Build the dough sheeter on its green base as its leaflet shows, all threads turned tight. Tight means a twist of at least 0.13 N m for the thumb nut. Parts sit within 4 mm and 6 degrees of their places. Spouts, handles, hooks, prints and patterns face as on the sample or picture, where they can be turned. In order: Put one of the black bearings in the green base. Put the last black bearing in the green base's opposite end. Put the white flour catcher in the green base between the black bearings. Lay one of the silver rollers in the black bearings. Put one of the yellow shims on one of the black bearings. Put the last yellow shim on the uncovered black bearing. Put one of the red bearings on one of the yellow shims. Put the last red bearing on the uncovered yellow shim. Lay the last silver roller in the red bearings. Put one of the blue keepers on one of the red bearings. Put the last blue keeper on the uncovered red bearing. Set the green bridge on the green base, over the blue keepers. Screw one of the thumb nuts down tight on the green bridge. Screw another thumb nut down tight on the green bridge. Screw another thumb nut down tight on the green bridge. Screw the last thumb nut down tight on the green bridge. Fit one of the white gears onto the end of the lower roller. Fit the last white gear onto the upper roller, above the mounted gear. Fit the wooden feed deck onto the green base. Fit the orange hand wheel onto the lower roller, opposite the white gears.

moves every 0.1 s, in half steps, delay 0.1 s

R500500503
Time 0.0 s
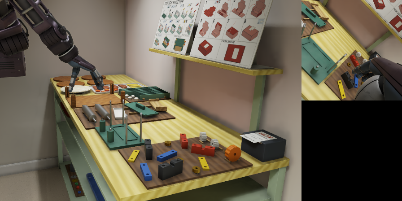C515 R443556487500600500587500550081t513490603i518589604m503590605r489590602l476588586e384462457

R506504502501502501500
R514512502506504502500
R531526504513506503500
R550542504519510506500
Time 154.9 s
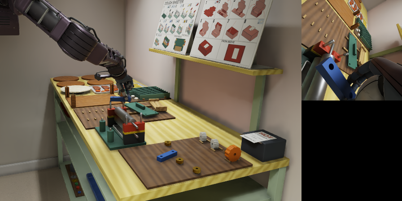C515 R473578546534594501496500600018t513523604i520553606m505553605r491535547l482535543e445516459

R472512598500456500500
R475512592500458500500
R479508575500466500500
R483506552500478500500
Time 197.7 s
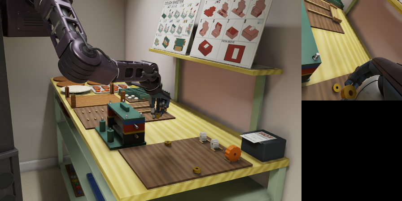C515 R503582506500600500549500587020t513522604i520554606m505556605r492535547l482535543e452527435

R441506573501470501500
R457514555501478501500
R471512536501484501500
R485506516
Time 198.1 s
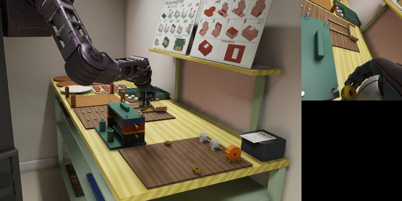C515 R491582521500600500530500595020t513522604i520554606m505556605r492535547l482535543e454530440

hold
hold
R499500501
R496504502499500499500t500513496m500493497r500501499
R496508502496500499500
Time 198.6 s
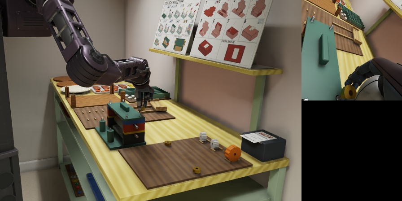C515 R489582523500600501527500596020t513522604i520554606m505556605r492535547l482535543e454531441

R496508502496500499500
R499508501497500497500
R499508501
R499508501
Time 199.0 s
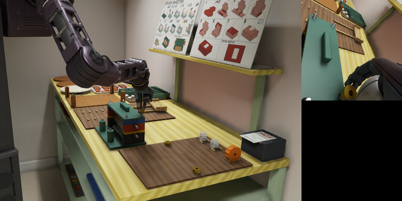C515 R489584522501600498527502596020t512522604i520554605m505555605r492536547l482535543e454532442

R499508501
R499510501
R499510501
R499508501
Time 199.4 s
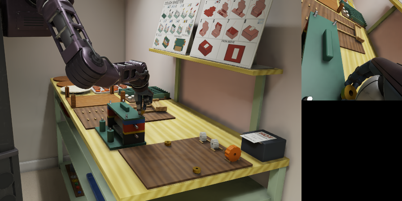C515 R489586523501600498527502596020t512522604i520554605m505556605r492536547l482535543e453533443

R497504500
hold
hold
R502498504501500501500t501510498i499495499m500494498
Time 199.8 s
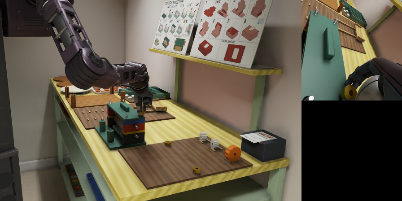C515 R489587523501600498527501596020t512522604i520554605m505556605r492536547l482535543e453533443

R503496508t500503499i500498499m500498499
R505492512501500501500t500499500i500501500m500501500
R504492517501500501500t500498500i500504500m500504500
R496494526t500498499i500507500m500507500
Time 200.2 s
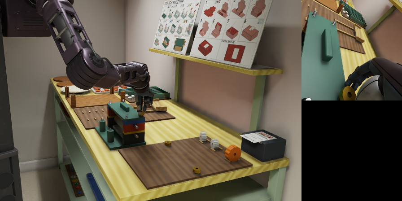C515 R490587524500600499527501596025t512517605i520554605m505555605r492536547l482535543e454533444

R488496535t500498499i500509500m500507500r500499504l500500501
R491496540i500507500r500499503l501498504
R503496542t502506500r500498506l500499503
R524496537t500509500r500500503
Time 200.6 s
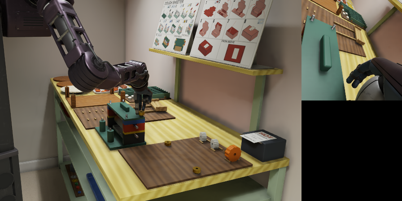C515 R488586529500600499527501596044t515506604i520563605m505563605r492535550l482534545e454536448

R541498523t497510500r500500503l501499502
R546500496t493509499r500500502l501499503
R538500472t492505499
R510498461t498501500r500500502
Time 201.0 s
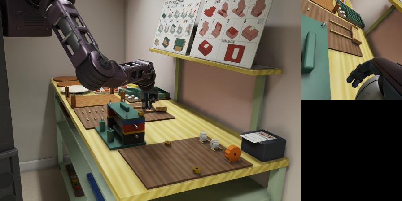C515 R496586532500600499527501596034t513517604i520564605m505563605r492535554l482533548e458536452

R482498463t500498501r500500501l500500501
R465498480t501497501l500500501
R461500495r500499501e476506484
R465500512t504499500
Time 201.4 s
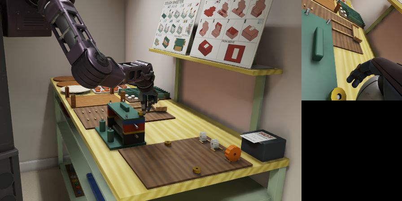C515 R493586525500600500527500596036t508515604i520564605m505563605r492534555l482533550e457533446

R472500526t506501500
R484500539t507505500
R501500544t506509500
R525500535t502511499
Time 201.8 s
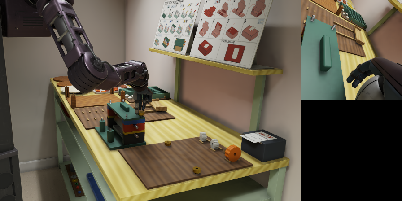C515 R488586530500600500527501596043t515508605i520564605m505563605r492534556l482533550e454536448

R540500522t499510499
R544500496t496507499
R534500474t496501500
R509498463t497497500
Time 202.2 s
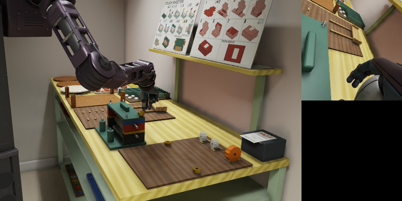C515 R496587532500600499527501596032t515519604i520564605m505563605r492534556l482533550e457536452

R482498463t498496501
R466498478
R461502493
R470508492t503498500
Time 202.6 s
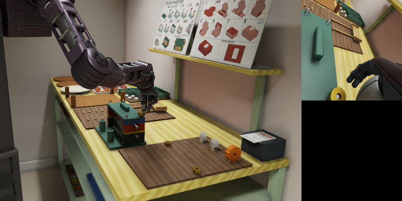C515 R493586525500600500527500596036t509515604i520564605m505563605r492534556l482533550e456533446

R481514486t505501500
R492510488t504501500
Rt501501500
R500500500
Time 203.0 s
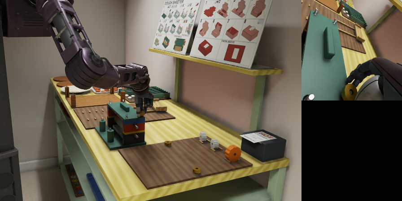C515 R489588522500600500527500596037t513514605i520564605m505563605r492534556l482533550e453533443

Rt499501500
hold
R501496508
R502492513
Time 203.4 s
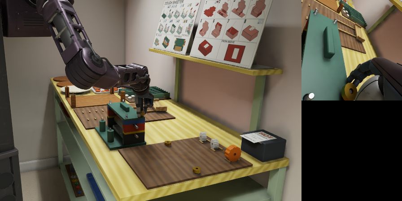C515 R489588522500600500527501596036t513515605i520564605m505563605r492534556l482533550e453533443

R504490514
R501492514
R491494522
R485496532
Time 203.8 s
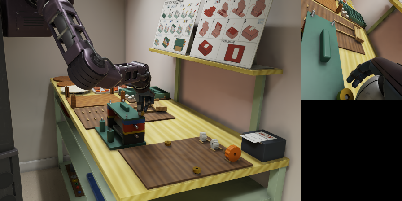C515 R490587525500600499527501596039t512512605i520564605m505563605r492534556l482533550e454533444

R490498539
R503498542t501510499
R525498535t499512499
R542500521t496512499
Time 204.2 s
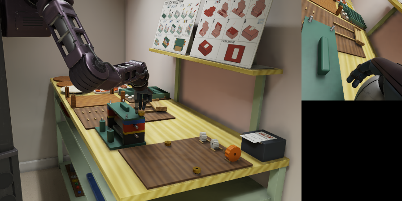C515 R489586532500600500527500596040t517511605i520564605m505563605r492534556l482533550e454537450

R545502494t494507499
R532502472t498500500
R507498461t500497500
R482498463t501496501e482490466
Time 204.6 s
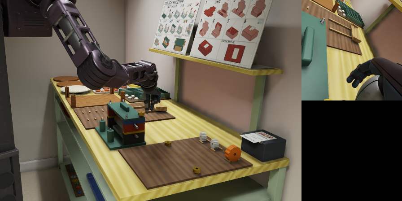C515 R497587530500600500527501596032t512519604i520564605m505563605r492534556l482533550e458535451

R466498478
R461500495t500498500
R464502514t503498500
R471500527t505501500
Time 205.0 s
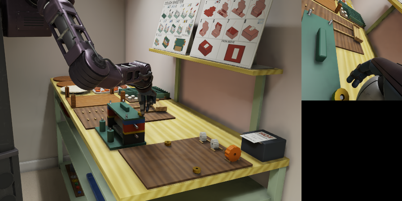C515 R491587525500600499527500596039t508512604i520564605m505563605r492534556l482533550e455534446

R483500538t507505500
R501500544t506510500
R525500535t503513500
R542500521t499512500
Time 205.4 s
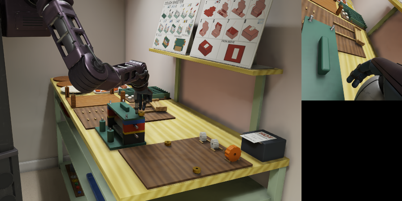C515 R489587532500600499527501596040t517511605i520564605m505563605r492534556l482533550e454537450

R544500496t496508499
R534500474t496501500
R507498461t497497500
R482498463t498495500
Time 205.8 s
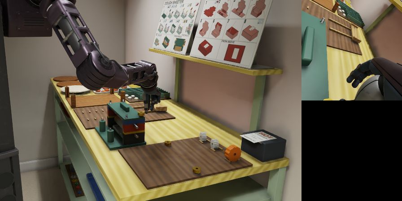C515 R497587529500600500527501596031t514519604i520564605m505563605r492534556l482533550e458536451

R468498479
R463502494
R470506492
R479510484t505500501
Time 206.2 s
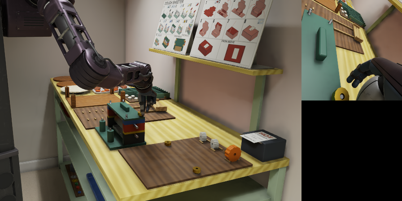C515 R491587525500600500527500596038t509513604i520564605m505563605r492534556l482533550e455534445

R491508486t504502501
Rt501501500
hold
hold
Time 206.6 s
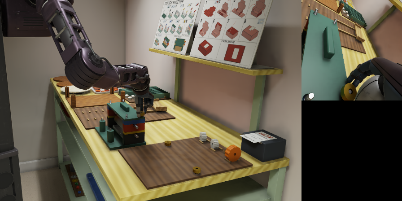C515 R490588522500600500527500596036t513515605i520564605m505563605r492534556l482533550e453533443

Rt499500500
hold
R499498504
R501496508
R502494513
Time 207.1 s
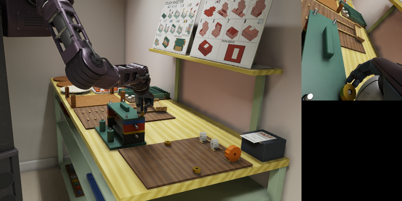C515 R490588523500600500527500596036t513515604i520564605m505563605r492534556l482533550e453533443

R502492515
R496492520
R487494526503502500500
R485498535t501505500
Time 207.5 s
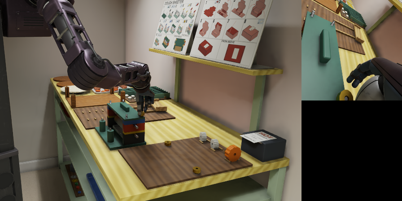C515 R490587525500600500527500596041t512510605i520564605m505563605r492534556l482533550e454534445

R493500542500500500500t502509500
R512498540t501512499
R534500530t498513499
R544502507t495509499
